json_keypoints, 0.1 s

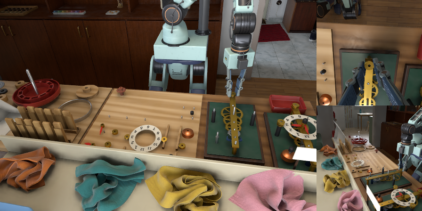R 375 290 97, 0 0 -100, -31 95 0, 22. Base. Camera 1243 196 681, -77 -20 -61, -21 98 -6
{"arm": {"points": [375.3, 290.7, 216.7, 381.5, 270.4, 96.7, 368.4, 310.5, 96.7]}, "base": [0.0, 0.0, 0.000]}

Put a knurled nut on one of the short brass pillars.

{"arm": {"points": [376.0, 291.2, 216.7, 383.9, 266.1, 96.8, 367.5, 315.9, 96.7]}, "base": [0.1, -0.1, 0.000]}
